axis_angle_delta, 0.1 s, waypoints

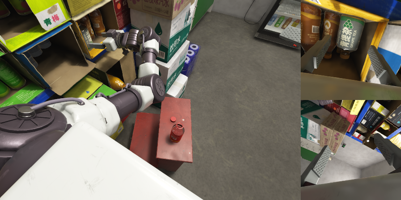R 453 -34 1176, 38 92 -7, -60 31 74, 104. L 535 611 864, -11 96 -26, -99 -11 1, 88. Camera 116 38 1298, 48 30 -83, 53 -85 0

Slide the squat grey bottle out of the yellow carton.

right position: 0.1 0.0 0.0; rotation: -0.42 -0.79 -0.45 0.4
left position: -0.4 3.9 -0.4; rotation: -0.24 -0.41 -0.88 0.1
